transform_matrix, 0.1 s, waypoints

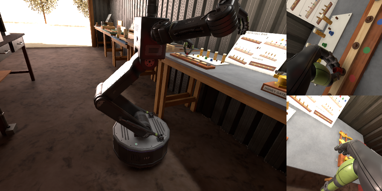R 408 -275 1095, 0 0 -100, 100 0 0, 96, tips 15 -12 123, 21 106 124, 4 106 125, -13 107 122, -28 104 102. L 427 206 887, 9 16 -98, -96 29 -4, 11, tips 15 -34 124, 24 -59 125, 7 -61 126, -10 -42 59, -21 -41 53. Base. Camera -242 -1052 1132, 20 87 -45, 98 -20 5
right matrix: 0.001 1.000 -0.002 0.408 1.000 -0.001 0.002 -0.275 0.002 -0.002 -1.000 1.095; gripper: 0.096; thumb: 0.015 -0.012 0.123; index: 0.021 0.106 0.124; middle: 0.004 0.106 0.125; ring: -0.013 0.107 0.122; little: -0.028 0.104 0.102
left matrix: -0.276 -0.957 0.089 0.427 -0.945 0.287 0.159 0.206 -0.178 -0.040 -0.983 0.887; gripper: 0.011; thumb: 0.015 -0.034 0.124; index: 0.024 -0.059 0.125; middle: 0.007 -0.061 0.126; ring: -0.010 -0.042 0.059; little: -0.021 -0.041 0.053
base: 0.000 0.000 0.000

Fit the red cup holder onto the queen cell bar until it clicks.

right matrix: 0.001 1.000 -0.001 0.408 1.000 -0.001 0.002 -0.275 0.002 -0.001 -1.000 1.095
left matrix: -0.286 -0.953 0.101 0.426 -0.942 0.299 0.152 0.206 -0.175 -0.052 -0.983 0.874; gripper: 0.000; thumb: 0.015 -0.048 0.119; index: 0.023 -0.053 0.123; middle: 0.006 -0.051 0.121; ring: -0.011 -0.043 0.057; little: -0.021 -0.042 0.051
